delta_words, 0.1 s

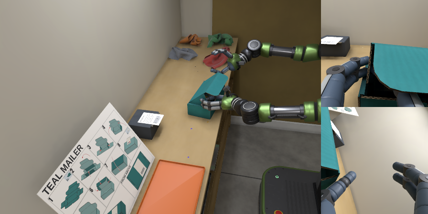R 213 629 1250, -94 -23 -26, 15 -95 29, 69, tips 0 -44 145, 12 42 147, -12 42 146. L 137 722 1050, -88 14 45, 45 0 89, 0, tips 0 -2 142, 12 -16 147, -12 -17 146. Base. Camera 1674, -6 58 82, 100 10 0

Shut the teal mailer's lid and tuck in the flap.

R left 28 up 3 near 15 tipaway 20 ccw 12 open 1t500500500i500500500m500500500 L down 3 near 1 tipaway 0t500488493i500511496m500504499 B500500500
